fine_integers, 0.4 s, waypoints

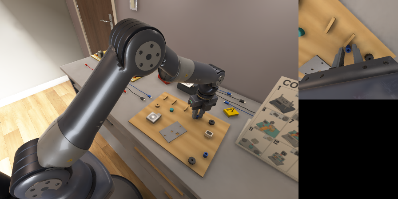R 586 -230 28, 0 0 -100, 77 -64 0, 25. Base. Camera 99 -297 522, 60 44 -67, 59 -81 0
58570,-23022,2819,-28445,-13307,-91,2461,0,0,0

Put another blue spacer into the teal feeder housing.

58539,-23013,2893,-28447,-13308,-95,661,4,-7,1
